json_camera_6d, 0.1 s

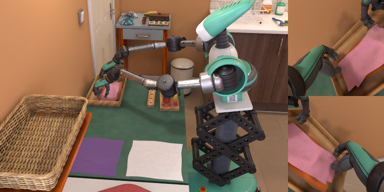R -240 -109 2020, -6 85 52, -99 1 -12, 30, tips 15 24 125, 24 69 126, 6 69 126, -10 40 66, -22 39 59. L -255 -6 1852, -6 85 52, 96 20 -21, 30, tips 15 -24 124, 23 -69 126, 6 -69 125, -10 -40 66, -22 -39 59. Base. Camera 1782, 1 -86 -52
{"right": {"position": [-0.240, -0.109, 2.020], "rotation": [0.109, 0.526, -0.843, -0.992, 0.005, -0.125], "gripper": 0.030, "thumb": [0.015, 0.024, 0.125], "index": [0.024, 0.069, 0.126], "middle": [0.006, 0.069, 0.126], "ring": [-0.010, 0.040, 0.066], "little": [-0.022, 0.039, 0.059]}, "left": {"position": [-0.255, -0.006, 1.852], "rotation": [0.286, -0.490, 0.824, 0.957, 0.197, -0.214], "gripper": 0.030, "thumb": [0.015, -0.024, 0.124], "index": [0.023, -0.069, 0.126], "middle": [0.006, -0.069, 0.125], "ring": [-0.010, -0.040, 0.066], "little": [-0.022, -0.039, 0.059]}, "base": [0.000, 0.000, 0.000]}

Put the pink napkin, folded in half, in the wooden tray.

{"right": {"position": [-0.239, -0.125, 2.011], "rotation": [0.109, 0.525, -0.844, -0.993, 0.012, -0.121], "gripper": 0.030, "thumb": [0.015, 0.024, 0.125], "index": [0.024, 0.069, 0.126], "middle": [0.006, 0.069, 0.126], "ring": [-0.010, 0.040, 0.066], "little": [-0.022, 0.039, 0.060]}, "left": {"position": [-0.255, -0.023, 1.842], "rotation": [0.285, -0.491, 0.823, 0.957, 0.191, -0.218], "gripper": 0.031, "thumb": [0.015, -0.024, 0.125], "index": [0.023, -0.069, 0.126], "middle": [0.006, -0.070, 0.125], "ring": [-0.010, -0.040, 0.066], "little": [-0.022, -0.039, 0.059]}, "base": [0.000, 0.000, 0.000]}
